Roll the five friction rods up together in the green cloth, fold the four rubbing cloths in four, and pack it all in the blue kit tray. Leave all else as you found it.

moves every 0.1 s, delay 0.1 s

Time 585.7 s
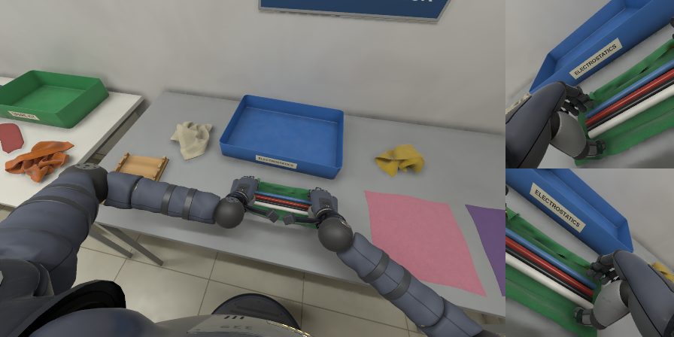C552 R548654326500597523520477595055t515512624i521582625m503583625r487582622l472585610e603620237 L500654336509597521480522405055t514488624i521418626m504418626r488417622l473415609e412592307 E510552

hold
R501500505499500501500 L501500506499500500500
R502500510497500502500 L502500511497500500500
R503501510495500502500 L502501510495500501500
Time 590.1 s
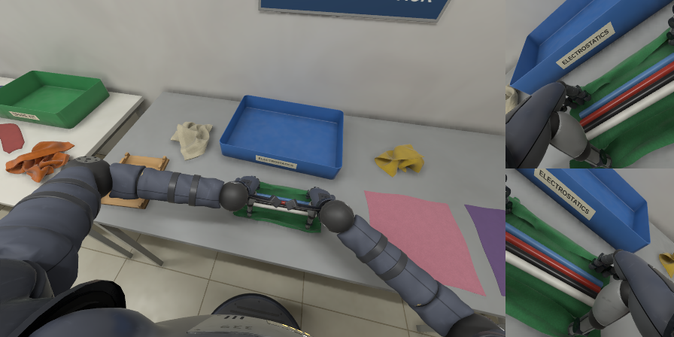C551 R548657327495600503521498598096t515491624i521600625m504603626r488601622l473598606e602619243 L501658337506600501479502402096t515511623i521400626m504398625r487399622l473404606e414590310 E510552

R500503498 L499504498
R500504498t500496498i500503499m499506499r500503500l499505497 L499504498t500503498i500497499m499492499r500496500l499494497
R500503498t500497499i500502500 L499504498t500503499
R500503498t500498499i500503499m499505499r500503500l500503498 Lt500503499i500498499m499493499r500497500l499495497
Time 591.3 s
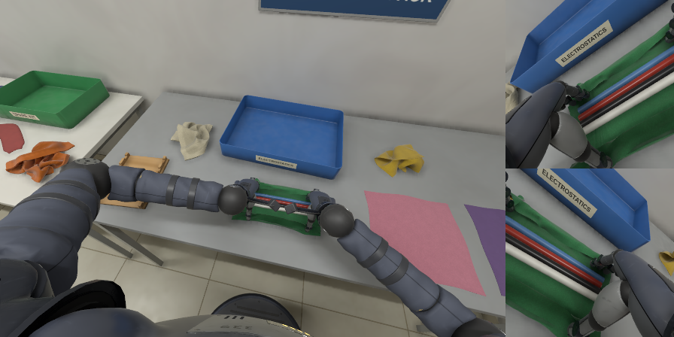C551 R547658325495600503521498598096t516490623i521606624m504610625r487607622l472604602e602620242 L500658335506600501479502402096t515511623i522395624m504389625r487393622l472399604e413590310 E510552

Lm500504501
Rm500496501 Lm500505501
Rm500496501 Lt500499500m500506500
Rt500502501m500495501 Lm500506500
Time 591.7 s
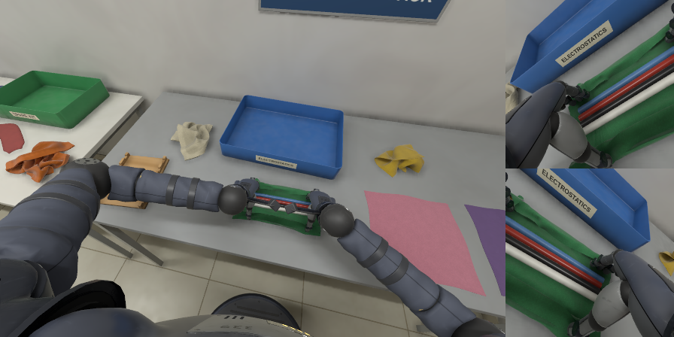C551 R547658325495600503521498598096t516491623i521606624m504609625r487607622l472604602e602620242 L500658335506600501479502402096t516509623i522395624m504391625r487393622l472399604e413590310 E510552

Lt499498501
Rm500495501 Lm500504501
Rt500502500
R500504499 Lt499498500
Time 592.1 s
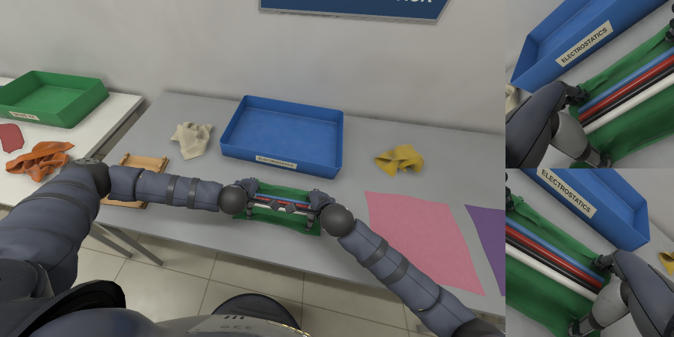C552 R547658325495600503521498598096t516491623i521606624m504607625r487607622l472604602e602620242 L500658335506600501479502402096t516509623i522395624m504394625r487393622l472399604e413590310 E510552

Rm500496501
hold
hold
Lm501503501
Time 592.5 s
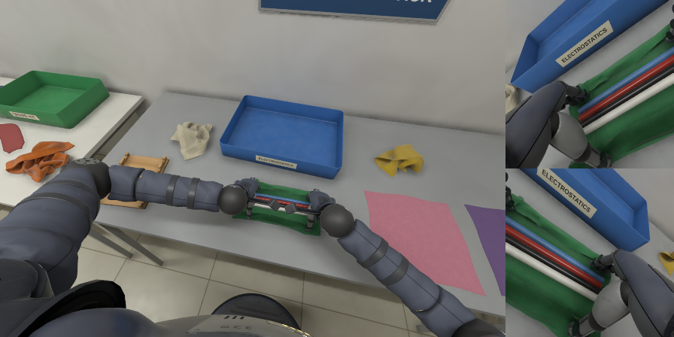C551 R547658325495600504521498598096t516491623i521606624m504607625r487607622l472604602e602620242 L500658335506600501479502402096t516509623i522395624m504394625r487393622l472399604e413590310 E510552

hold
Rm500496501
Lm500502501
hold
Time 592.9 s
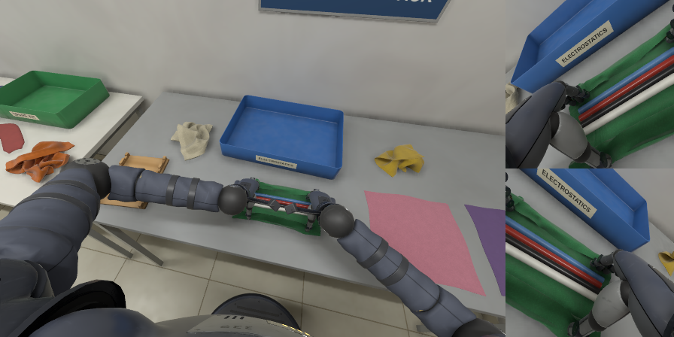C552 R547658325495600504521498598096t516491623i521606624m504607625r487607622l472604602e602620242 L500658335506600501479502402096t516509623i522395624m504394625r487393622l472399604e413590310 E510552

hold
Rt499501500m500495500 Lm500502501
hold
hold
R501503500m500498501 L499503500
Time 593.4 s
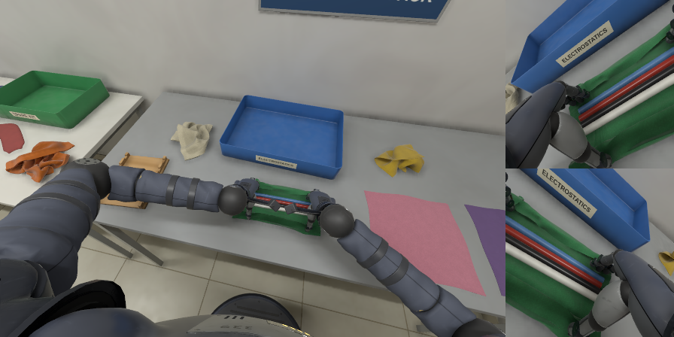C551 R547658325495600504521498598096t516491622i521606624m504604625r487607622l472604602e602620242 L500658335506600501479503402096t516509623i522395624m504394626r487393622l472398604e413590310 E510552

R501496501501500499500 L499496501501501500500
R502489501503500498500t499505502i500497501m500495501r500497500l500498501 L498489501503501500500t499495502i500502501m500505501r500503500l500499500
R501486500505500498500t500503502m500498500 L499486500505500500500t499498502m500503500
R500488497506500499500t500502502i500495501m500498500r500495500l500497502 L499489497506500499500t500499501i499505501m500504499r500505500l500502501
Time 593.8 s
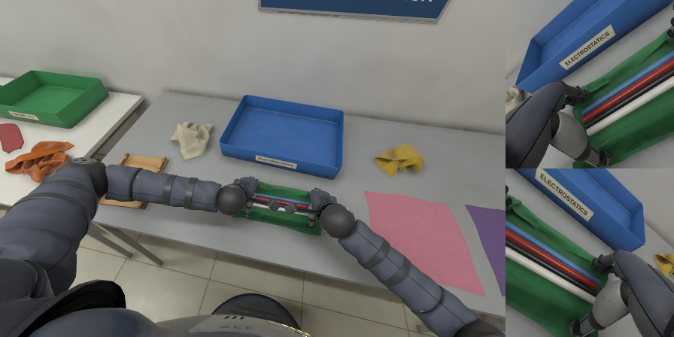C552 R548654324497600508521493598093t515494624i521603625m504601626r488605622l472602603e602619241 L499654335506600505479507402094t515506624i521396625m504398626r487396622l472398604e412589309 E510552

R499493496t500499500 L500494496i500502500m500502499l500502501
R499498497t500503500i500496500m500497500l501500500 L499498497t500497500i500503500r500503500l500501500
R499500498t500503501i500499501m500500499r500496500l501497502 L499499498r500504500l500503501
R499501498t500509502i500496501m500498500r500493500l500495502 L499500498t500492501i500505501m500502500r500506500l500504502
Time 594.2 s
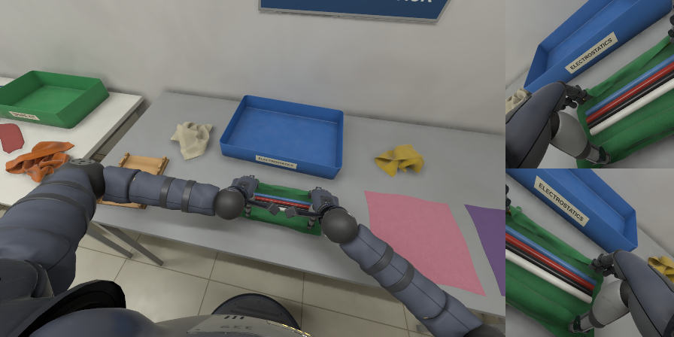C552 R547652323497599511521490597088t515496625i521599626m504599625r488600622l472601604e603619239 L499652334507599508479510403088t515504625i521401625m504400625r487400622l472401605e411590308 E510552

R500501497t500503500i500496500m500495500r500496500l500496502 L500501497t500496500i500505500m500505500l500500501
R500500496t500504499i500494499r500496500l500496502 L500501497r500504500l500505503
R499500497t500498499i500499498m500495500r500496500 L499500497t500499499i500503499m500505500r500504500l500502501
R499501498t500500499i500498498m500495500l500496502 L499500497t500497500i500504500m500505500r500504500l500505502
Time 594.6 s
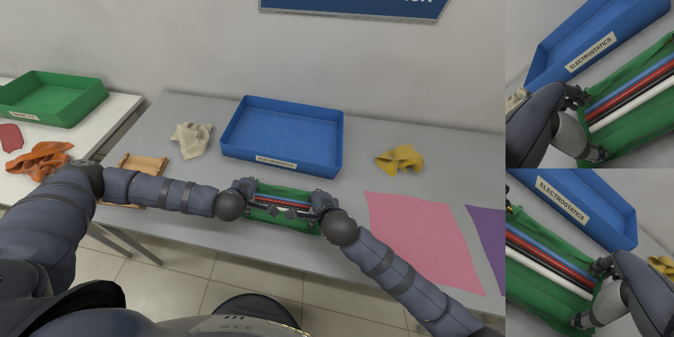C552 R547652322497599511521490597077t515501625i521592627m504594625r488594622l473593608e603619238 L499652333507599509479510403078t515499625i521406625m504405625r487407622l472406607e411590308 E510552

R499501498t500502499i500500499m500495500r500496500 L499501498t500496500i500505500m500505500r500505500l500504501
R500500497t500506500i500497500m500495500r500496500l500496501 L499501498t500496500i500506500m500505500r500505500l500505502
R500500497t500504500i500497500m500495500r500496500l500496501 L499500497t500497500i500505500m500505500r500505500l500503500
R499500497t500505500i500493500m500495500r500496500l500494500 L500500497t500496500i500505500m500505500r500505500l500502500
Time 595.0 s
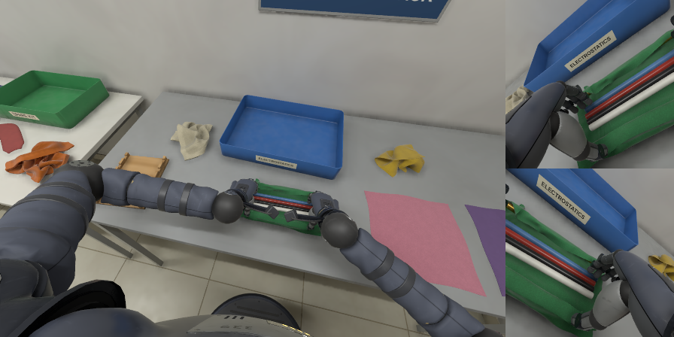C552 R547653321497599511521490597068t515505625i521589626m504587625r488589622l473588609e603620237 L499653331507599508479510403067t515495625i521413625m504412625r487413622l473413610e411590308 E510552

R499500497i500497500m500495500r500496500 L500501497t500496500i500506500m500505500r500505500l500503499
R499501498t500507500i500494500m500495500r500495500l500496500 L500501497t500493500i500505500m500505500r500505500l500504500
R499501498t500504500i500496500m500495500r500495500l500497500 L499500497t500496500i500505500m500505500r500505500l500504500
R499501497t500507500i500493500m500495500r500495500l500495500 L499500497t500493500i500505500m500505500r500505500l500505500
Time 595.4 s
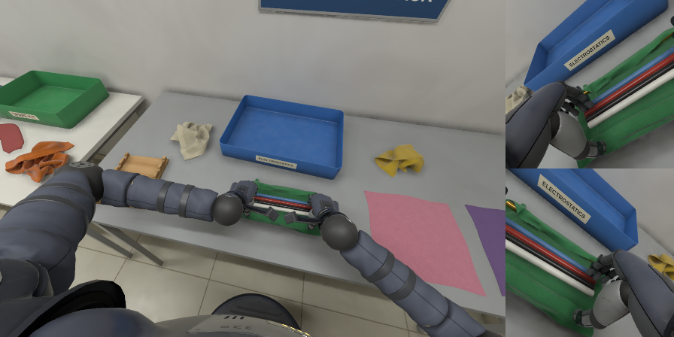C552 R547653320497599511521490597055t515511625i521582626m504581626r488583622l473582609e603620237 L499653330507599508479510403055t515489625i521420625m504418625r487419622l473417609e410591307 E510552

R499500497t500504500m500495500r500495500l500496500 L499500497t500496500i500505500m500505500r500505500l500504500
R500500497t500507500i500495500m500495500r500495500l500495500 L500500498t500493500i500505500m500505500r500505500l500504500
R500500497t500504500i500494500m500495500r500495500l500496500 L500501498t500496500i500505500m500505500r500505500l500505500
R500501497t500507500i500494500m500495500r500495500l500495500 L500501497t500496500i500505500m500505500r500505500
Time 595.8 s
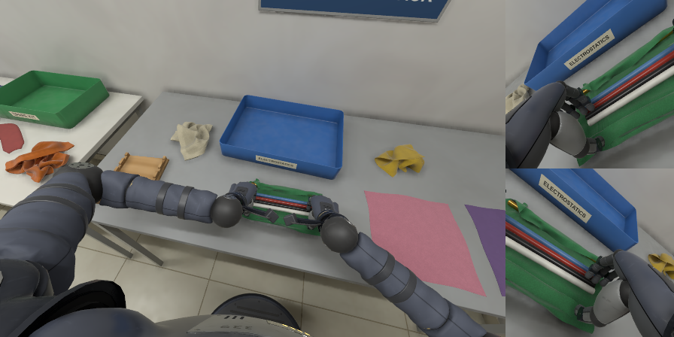C552 R546653319497599511521490597042t515518625i521576626m504574626r488577622l473576609e603620236 L498653329507599508479510403041t515482625i521426625m504425625r487426622l473423609e410591307 E510552

R499501497499500500500t500504500i500493500m500495500r500494500l500495500 L499500497t500496500i500505500m500505500r500505500l500504500e500498502
R499501498498500500500t500504500i500493500m500495500r500494500l500495500 L499500498498500500500t500495500i500505500m500505500r500505500l500505500
R499500498498500500500t500504500i500494500m500495500r500494500l500495500 L499501498t500495500i500505500m499505500r500505500l500505500
R499500497498500500500t500505500i500494500m500495500r500494500l500495500 L500501497498500501500t500495500i500505500m499505500r500506500l500505500
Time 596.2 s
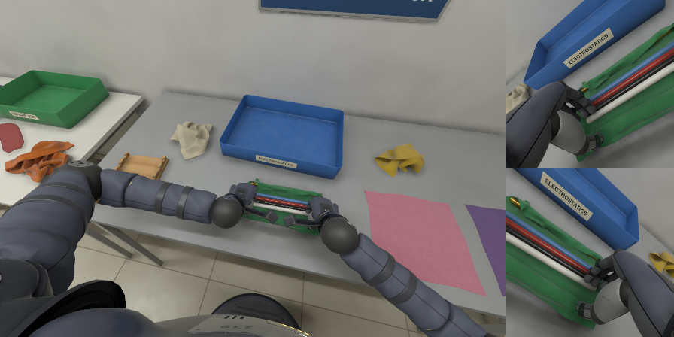C552 R546653317497600509521492597029t515523625i521567626m504568626r488569622l472570609e603620236 L498653328507600507479508403030t515477625i521433625m504431625r487432622l473429609e410590307 E510552

R499501497498500501500t500505500m500495500r500494500l500495500 L500502496497500501500t500495500i500505500m500505500r500505500l500505500
R499503497498500501500t500505500i500494500m500494500r500494500l500495500 L499502497t500495500i500505500m500505500r500506500l500505500
R500504497498500500500t500505500m500495500r500495500l500496500 L499503497498500501500t500494500i500505500m500505500l500505500
R499505497498500500500t500505500l500497500 L499505496498500501500t500494500m500505500l500504500
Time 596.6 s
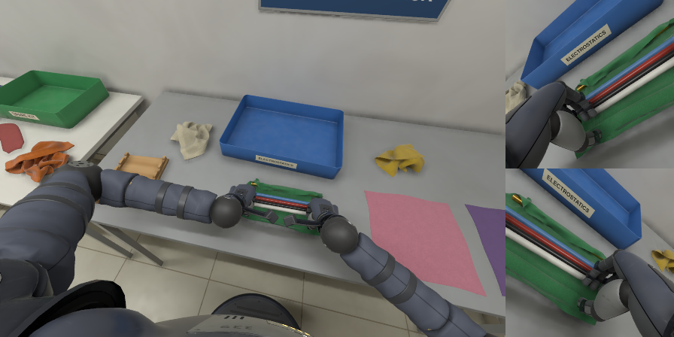C552 R546654316496600506521495598017t515529625i521560626m504561626r488562622l472563609e603620236 L498654326506600503479504402017t515471625i521439625m504438626r487439622l472436609e410590308 E510552

R499505498t500505500 L500506498498500500500t500498500i500501500m500501500
R500505499499500500500t500505499i500497499m500498499 L500506500t500493498i500504499m500502499
R501504500t500502500i500500499m500499500 L500504500t500498500i500501500m500501500
R500503500i500501500 L500503500t500499500
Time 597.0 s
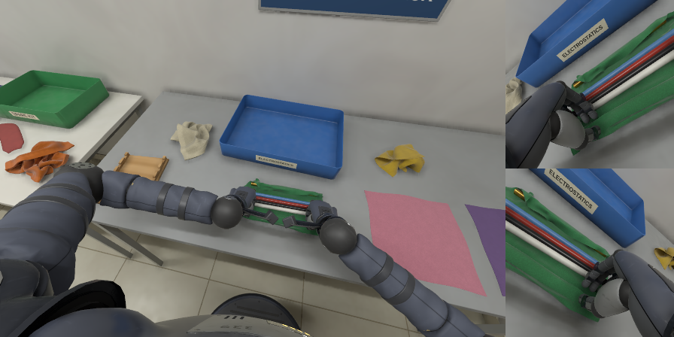C552 R546656315496600504521497598009t516534624i521558625m504559625r488560622l472562609e603620235 L498656326506600502479503402008t515464624i521442625m504440625r487440622l472438609e410591307 E510552

R500502500 Li500498500
Li500499500
hold
Lm500499500
